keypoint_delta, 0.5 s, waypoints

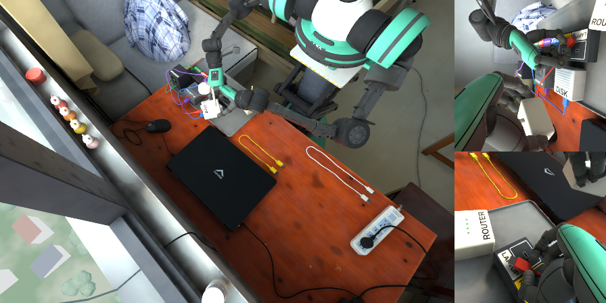R -31 843 650, 30 95 -6, -18 0 -98, 5, tips 17 33 106, 18 60 108, 7 45 63, -10 43 56, -22 42 50. L -59 731 515, -66 74 -9, 20 5 -98, 55, tips 16 -13 124, 22 -83 125, 5 -84 125, -12 -79 122, -27 -78 109. Base. Camera 878, -3 91 41, 100 3 0

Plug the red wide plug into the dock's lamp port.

R497507501506497494508497503t502517491i503484490m500500500r500500499l500500500 L500500500496498515502500485t504443475i499534491m499521495r500509499l500500500 B500500500
